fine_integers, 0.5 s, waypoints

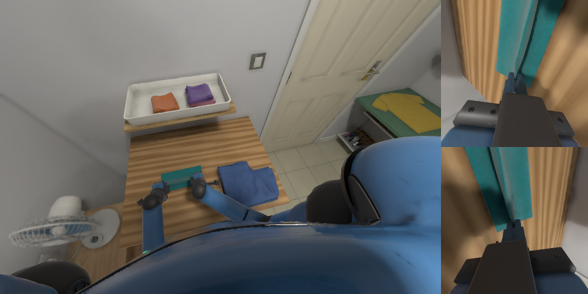R 446 20 808, 61 0 -79, 79 0 61, 5. L 446 222 808, 62 0 -79, -79 0 -62, 5. Base. Camera 98 -18 1630, 53 -14 -84, -26 -97 0
44609,1988,80843,18431,18380,6310,455,44591,22177,80796,-18422,18396,-6391,483,0,0,0

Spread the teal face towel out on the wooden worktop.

44416,2039,80843,18404,18350,6335,2991,44501,22107,80760,-18412,18380,-6404,3183,-9,-7,0
